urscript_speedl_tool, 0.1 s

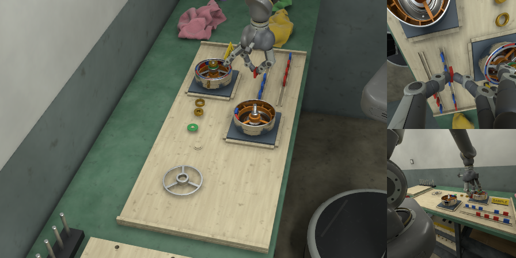R 162 1040 1460, -3 100 7, -86 -6 50, 2, tips 0 -13 175, 30 104 172, 0 12 177, -30 104 172. Camera 1174, -4 67 74, 100 6 0

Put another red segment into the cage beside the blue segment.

speedl(in_tool([0.289, -0.045, -0.019, 0.06, -0.12, 0.50]), a=5)
rq_move(255)
set_thumb([0.000, 0.000, 0.000])
set_index([0.000, 0.000, 0.000])
set_middle([0.000, 0.000, 0.000])
set_ring([0.000, -0.009, 0.003])
